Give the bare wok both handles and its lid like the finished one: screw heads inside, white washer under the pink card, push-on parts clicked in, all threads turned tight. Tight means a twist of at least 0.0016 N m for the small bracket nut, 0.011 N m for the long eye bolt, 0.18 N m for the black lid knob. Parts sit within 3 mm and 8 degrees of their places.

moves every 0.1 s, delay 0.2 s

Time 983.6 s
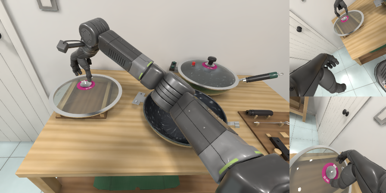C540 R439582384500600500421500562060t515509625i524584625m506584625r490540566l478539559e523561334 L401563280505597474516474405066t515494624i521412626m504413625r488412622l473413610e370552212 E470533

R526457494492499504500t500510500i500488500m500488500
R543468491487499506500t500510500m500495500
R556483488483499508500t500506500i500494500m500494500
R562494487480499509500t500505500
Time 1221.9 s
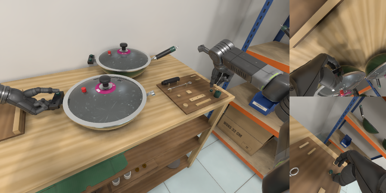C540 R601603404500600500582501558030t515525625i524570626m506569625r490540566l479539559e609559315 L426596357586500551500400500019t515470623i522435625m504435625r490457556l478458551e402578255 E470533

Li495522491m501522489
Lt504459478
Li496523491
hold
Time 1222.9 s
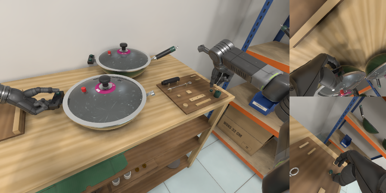C540 R601603404500600500582501558030t515525625i524570626m506569625r490540566l479539559e609559315 L425596357586500551500400500021t516471624i524434625m504434626r490457556l478458551e402578255 E470533

Lt500502499i500498499m500499499
Lt500508500i500493499m500493499r500501502l500501501
Lt499508501i500492500m501492500r500500504l501502505
Lt499505501i500496501m502495500r500501504l500501504
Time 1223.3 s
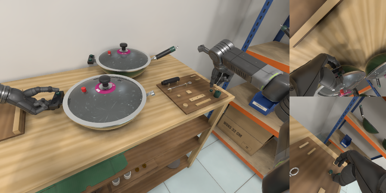C540 R601603404500600500582501558030t515525625i524570626m506569625r490540566l479539559e609559315 L426596357586500551500400500026t516472623i524431625m504431625r490457556l478458551e402578255 E470533

Li500501501m502500501r500503504l500501503
Lm501502500r500502504l500500502
Lr500501505
Ll501500502
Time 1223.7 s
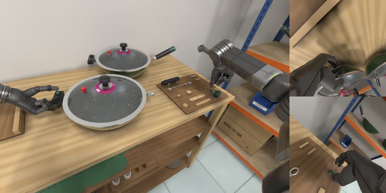C540 R600603404500600500582501558030t515525625i524570626m506569625r490540566l479539559e609559315 L426596357586500551500400500039t515480624i524425626m506425625r490459561l478460555e402578255 E470533

hold
Ll500500502
Ll500500502
hold
L498498497
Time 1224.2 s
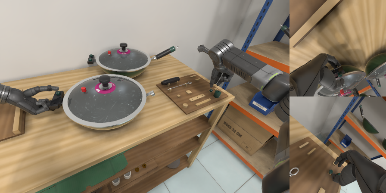C540 R600603404500600500582501558030t515525625i524570626m506569625r490540566l479539559e609559315 L426596357586500551500400500038t515480624i524427626m506426625r490460566l478460558e402578255 E470533

L494498495
L488499491
L482499488
L480499484
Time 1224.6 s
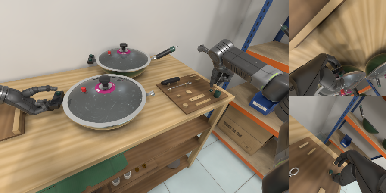C540 R600603404500600500582501558030t515525625i524570626m506569625r490540566l479539559e609559315 L424596356586500551500400500038t515480624i524427626m506426625r490460566l478460559e402578255 E470533

L484498481e486501484
L488498477e483503479
L492497475
L495497474
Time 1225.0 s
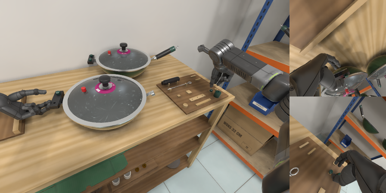C540 R600603404500600500582501558030t515525625i524570626m506569625r490540566l479539559e609559315 L417595350586500551500400500038t515480624i524427626m506426625r490460566l478460559e397579249 E470533

L496497474
L496497477
L497498481
L498498487
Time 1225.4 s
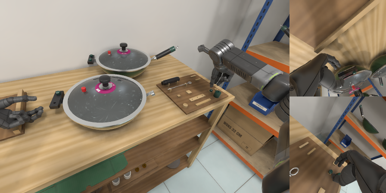C540 R601603404500600500582501558030t515525625i524570626m506569625r490540566l479539559e609559315 L415595340586500552500400500038t515480624i524427626m506426625r490460566l478460559e391581239 E470533

hold
hold
hold
hold
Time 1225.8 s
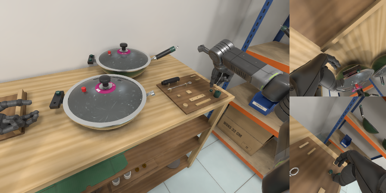C540 R598602402500600500583501555030t515525625i524570626m506569625r490540566l479539559e604558313 L410593339587500549500400500038t515480624i524427626m506426625r490460566l478460559e381582238 E470533

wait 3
R499503498
R499508498
R498513498
R498514499
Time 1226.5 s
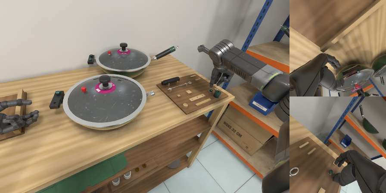C540 R600603404500600500582501558030t515525625i524570626m506569625r490540566l479539559e609559315 L414594336586500551500400500038t515480624i524427626m506426625r490460566l478460559e388583234 E470533

R499513499
R500511499
R500507498
R499504498
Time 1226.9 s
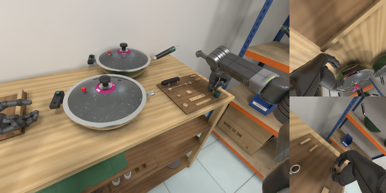C540 R600610404500600499582501558030t515525625i524570626m506569625r490540566l479539559e609560315 L414594336586500551500400500038t515480624i524427626m506426625r490460566l478460559e388583234 E470533

R499501499
hold
hold
hold
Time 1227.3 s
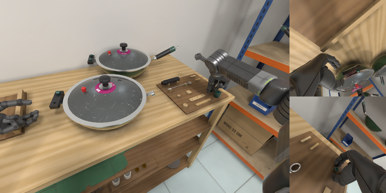C540 R600612404500600500582501558030t515525625i524570626m506569625r490540566l479539559e609561315 L414594336586500551500400500038t515480624i524427626m506426625r490460566l478460559e388583234 E470533

Rt500506500i500494500m500495500
hold
Rt500505500i500494500m500495500
Rt500505500i500494500m500495500
Rt500505500i500494500m500495500
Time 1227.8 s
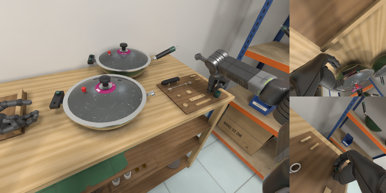C540 R600613404500600500582501558020t515530625i524564626m506565625r490540566l479539559e609561315 L414594336586500551500400500038t515480624i524427626m506426625r490460566l478460559e388583234 E470533

Rt500505500i499493500m500495500
Ri499499499m500495500
Rt500503499i499496498m500499499
Rt500508497i499494498m500498498r500500498l500500498
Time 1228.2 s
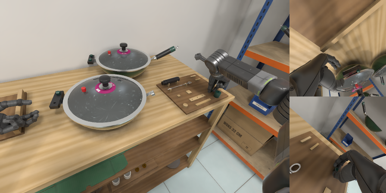C540 R600612404500600500582500558012t515533625i524560627m506560626r490540566l479539559e609561315 L414594336586500551500400500038t515480624i524427626m506426625r490460566l478460559e388583234 E470533

Rt500507498r500500497
Rt500505498i499496499r500500497l500500497
Ri499495498r500500497
Rt500505498r500500497l501501498
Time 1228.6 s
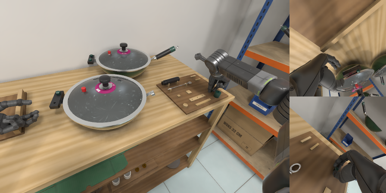C540 R600612404500600500582500558010t515535624i524560626m506560625r490540564l479539558e609561315 L414594336586500551500400500038t515480624i524427626m506426625r490460566l478460559e388583234 E470533

Rt500506499m500497499l501501498
Rr500501498l500501498
Rr500501498
Rt500506498r500501498l500501498
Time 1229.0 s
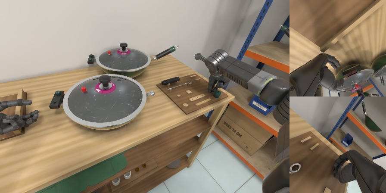C540 R600612404500600500582500558010t515535624i524559625m506559625r490540561l479540555e609561315 L414594336586500551500400500038t515480624i524427626m506426625r490460566l478460559e388583234 E470533

R500497498
R500494498
R500488498
R500480499t500503499i499497500m500498499l500500501
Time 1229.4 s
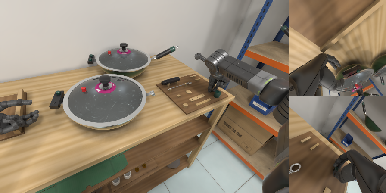C540 R600612404500600500582501558009t515535624i524559625m507560625r490541559l479541553e609561315 L414594336586500551500400500038t515480624i524427626m506426625r490460566l478460559e388583234 E470533

R499471499r500500501l500499501
R498463498t500504499i500498500
R491460494501497500500l501499501
R480461489501493499500
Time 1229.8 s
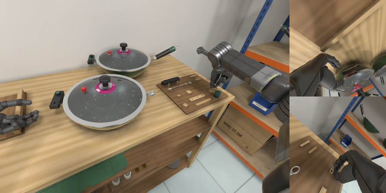C540 R600603404500600500582501558010t515534624i524558626m507559625r490541559l478541553e609560315 L414594336586500551500400500038t515480624i524427626m506426625r490460566l478460559e388583234 E470533

R469466483500489499500
R462474479499486500500e504493496
R459480477500485500500t501505499i499498499
R457482476500484500500t501506498i499497499m499497499
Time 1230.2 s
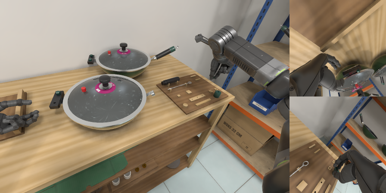C540 R590589399500600500574500567010t515534624i524558626m507559625r490541560l479540554e610557314 L414594336586500551500400500038t515480624i524427626m506426625r490460566l478460559e388583234 E470533

R456482477500484500500t501507498r500501499l500501499
R457481478499484501500
R456482477499484500500m500497499
R457482477500484500500t500506499
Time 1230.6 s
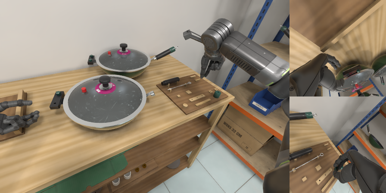C540 R573582390501600501557499582009t515535624i524558626m506559625r490542559l479541554e611556314 L414595336586500551500400500038t515480624i524427626m506426625r490460566l478460559e388583234 E470533

R456483478500484500500t500504499m500498499e491493508
R454485479500484501500e489491509
R453487482500484500500i500498499r500499501l500499501
R452489484499483500500
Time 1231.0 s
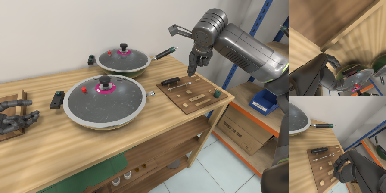C540 R551574380501600501539499592009t515535624i524558626m506559625r490542559l479541553e603553314 L410594340587500549500400500038t515480624i524427626m506426625r490460566l478460559e381582239 E470533

R452490485499484500500
R451491485500484501500
R451491485500483501500
R452491485500483500500e474491514
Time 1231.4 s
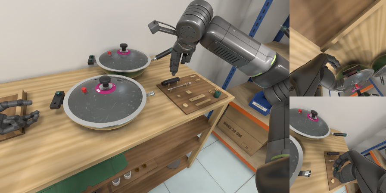C540 R531570374501600500517500599009t515535624i524558625m506559625r490541560l478540554e596550320 L410594340587500549500400500038t515480624i524427626m506426625r490460566l478460559e381582239 E470533

R452491486500484500500e473490513
R451491486500484501500
R451491486500483501500
R451493486500483500500
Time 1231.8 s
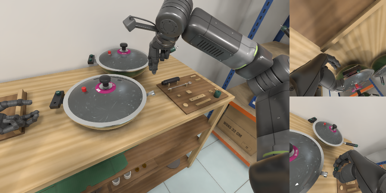C540 R510566369501600500493500600009t515535624i524558625m506559625r490541560l478540554e586546325 L410593339587500549500400500038t515480624i524427626m506426625r490460566l478460559e381581238 E470533

R451494487500483500500
R450496489500482501500e466496509
R451498491500482501500e468496507
R451500492500481500500e466497506
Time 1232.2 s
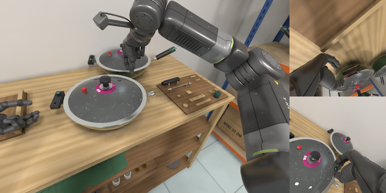C540 R489564364501600500468500595009t515535624i524558625m506559625r490541560l478540554e572544331 L410594339587500549500400500038t515480624i524427626m506426625r490460566l478460559e381582238 E470533

R451501493501481500500t500505498i499497499
R449502493501481501500t500506498
R450503492500482501500r499501499
R451506490500482501500m500497499l500501499
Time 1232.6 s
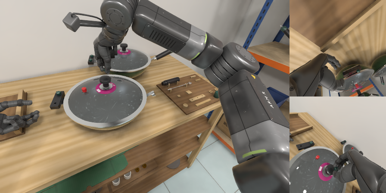C540 R468565362501600500443500582009t515535624i524558625m506559625r490541560l478540554e558543334 L410594339587500549500400500038t515480624i524427626m506426625r490460566l478460559e381582238 E470533

R454510487500485501500
R456513484500488501500r500500499e466503497
R457517481500489500500
R460517480501491500500
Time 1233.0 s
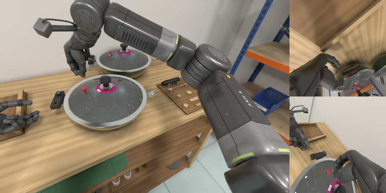C540 R448568358500600500425501567009t515535624i524558625m506559625r490542559l478541553e542545334 L410594339587500549500400500038t515480624i524427626m506426625r490460566l478460559e381582238 E470533

R464518481501492501500 L501499499
R469518484500493501500t500504499m500498499
R477520488500495501500r500500501l501500501
R487522493500497500500
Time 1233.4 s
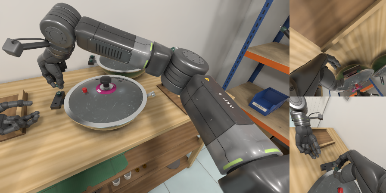C540 R431576351501600500417500556009t515535624i524558625m506559625r490542558l478541553e529548333 L410594339587500549500400500038t515480624i524427626m506426625r490460566l478460559e381582238 E470533

R496520497i499498500r500500501
R500516499
R502511499
R502508500
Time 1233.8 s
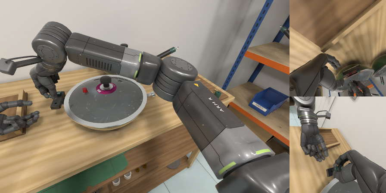C540 R425585348501600500415501553009t515535624i524558626m506559625r490542560l479541554e523553332 L410594339587500549500400500038t515480624i524427626m506426625r490460566l478460559e381582238 E470533

R502505500
hold
R501499499
hold
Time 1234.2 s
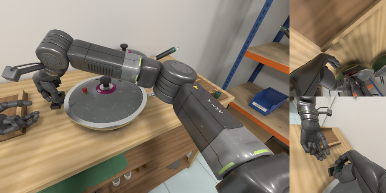C540 R425588348501600500415501553009t515535624i524558626m506559625r490542560l479541554e524555332 L410594339587500549500400500038t515480624i524427626m506426625r490460566l478460559e381582238 E470533

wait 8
R503499500
hold
hold
hold
R502502500
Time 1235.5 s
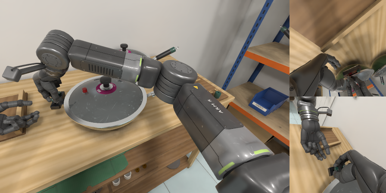C540 R426588348501600500415501553009t515535624i524558626m506559625r490542560l479541554e524555332 L410594339587500549500400500038t515480624i524427626m506426625r490460566l478460559e381582238 E470533

R503504499
R503505499
R502504500e501500501
R501503500
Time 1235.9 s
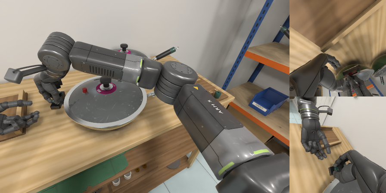C540 R426590348501600500415501553009t515535624i524558626m506559625r490542560l479541554e524556332 L410594339587500549500400500038t515480624i524427626m506426625r490460566l478460559e381582238 E470533

hold
Rt499505499i500498499l500499500
Rt499506499
Ri500497499r500500499l500500499
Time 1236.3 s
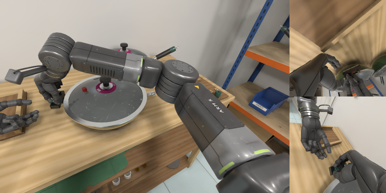C540 R426590348500600500415500553009t515534624i524558626m506559625r490542560l479541554e525555332 L410593339587500549500400500038t515480624i524427626m506426625r490460566l478460559e381581238 E470533

hold
Rt500506498
Rm500497499
hold
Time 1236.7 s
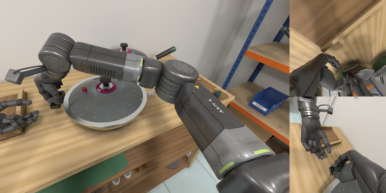C540 R426590348500600500415500553009t514535624i524558626m506559625r490542559l478541553e525555332 L410593339587500549500400500038t515480624i524427626m506426625r490460566l478460559e381581238 E470533

R501499499
R501498499
R501499499
R500500499t501504499i499499500m500498500
hold
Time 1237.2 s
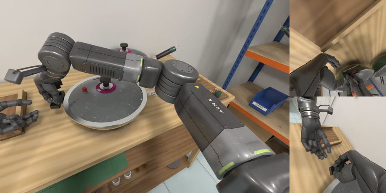C540 R426590348501600500415501553009t514535624i524557626m506559625r490542559l478541553e525555332 L410593339587500549500400500038t515480624i524427626m506426625r490460566l478460559e381581238 E470533

Rr500500501l501500501
Rt501505499m500498499
Rt501506498i500498499
Rt501507498m500497498r500500499
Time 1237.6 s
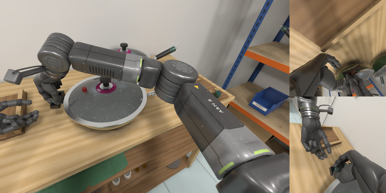C540 R426590348501600500415500553009t514534624i524557626m506559625r490542560l479541554e524555332 L410593339587500549500400500038t515480624i524427626m506426625r490460566l478460559e381581238 E470533

Rl500500499
hold
Rm500498499
hold
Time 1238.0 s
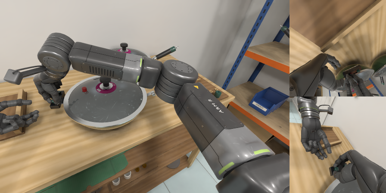C540 R426590348501600500415500553009t515534624i524557625m506559625r490542559l479541554e524555332 L410593339587500549500400500038t515480624i524427626m506426625r490460566l478460559e381581238 E470533

hold
Rt500503500i500499500m500499500
Rt500499500i500499500m500499500
Ri500501500m500501500
